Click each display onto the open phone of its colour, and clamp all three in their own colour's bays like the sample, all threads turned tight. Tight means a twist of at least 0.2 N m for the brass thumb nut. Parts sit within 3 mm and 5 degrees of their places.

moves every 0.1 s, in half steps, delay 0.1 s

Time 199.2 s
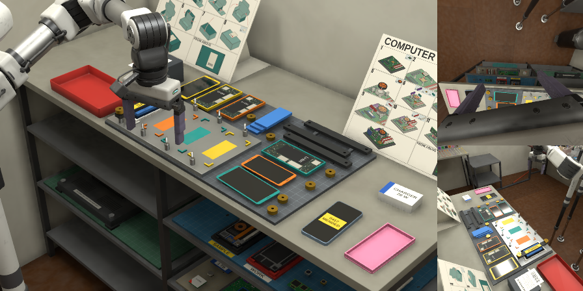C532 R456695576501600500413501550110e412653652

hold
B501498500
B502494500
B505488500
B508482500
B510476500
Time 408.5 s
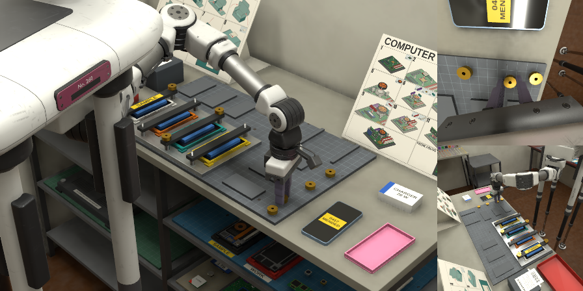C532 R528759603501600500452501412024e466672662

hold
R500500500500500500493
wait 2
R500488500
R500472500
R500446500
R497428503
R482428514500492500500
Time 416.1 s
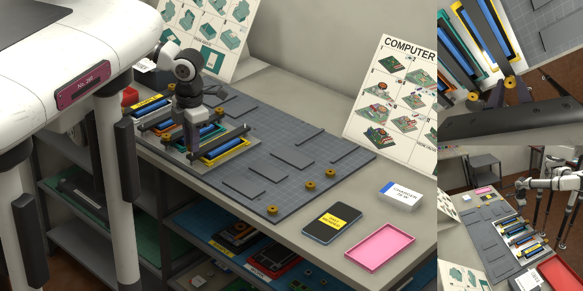C532 R473746642501600501549500413024e388663663

R500510500
R500510500
hold
hold
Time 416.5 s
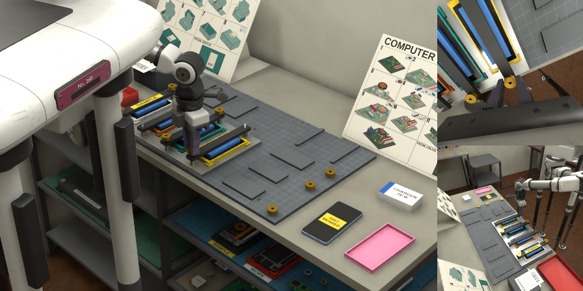C532 R473748641501600501550500414024e389664663

R500502500500542500490
R500502500500586500500
R500502500500608500500
R500502500500610500500
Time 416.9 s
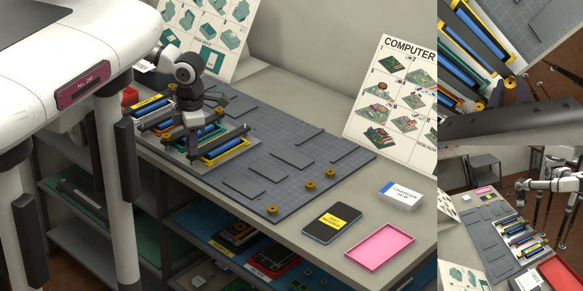C532 R473748641501600501515501401023e389665663

R500502500500610500500
R500502500500610500500
R500502500500610500500
R500502500500610500500
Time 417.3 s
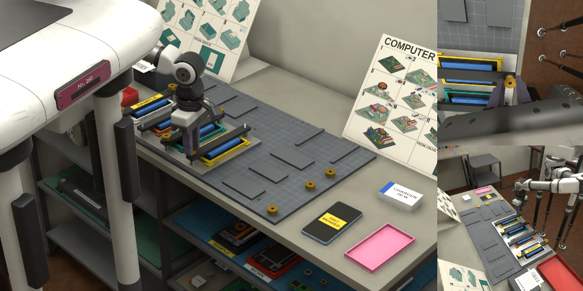C532 R473748641500600501443501418023e388667664

R500502500500610500500
R500502500500610500500
R500502500500610500500
R500502500500610500500
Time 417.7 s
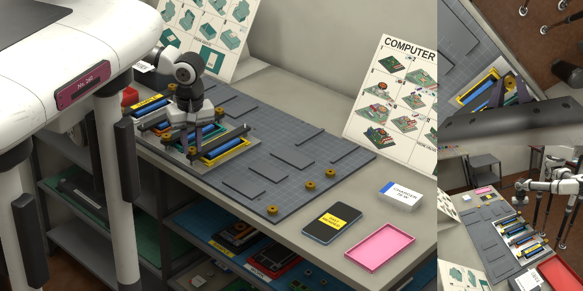C532 R473748641500600501402500480023e388669664

R500502500500610500500
R502502500500610500500
R502502500500610500500
R502502500500610500500
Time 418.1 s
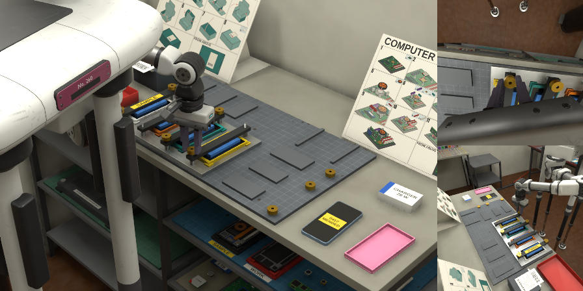C532 R473748641500600501415500553023e388670665

R502502500500612500500
R502502500500612500500
R502502500500610500500
R502502500500602500510
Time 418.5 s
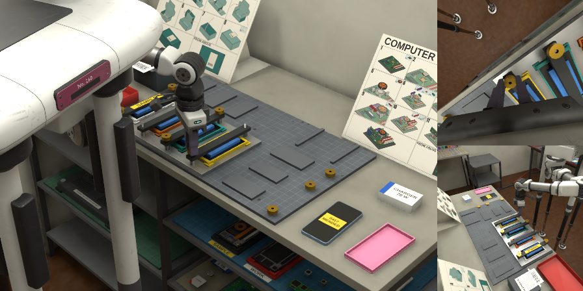C532 R473748641500600501485499599023e388672665

R502502500500568500509
hold
R500502500500506500500
R500500500500494500500
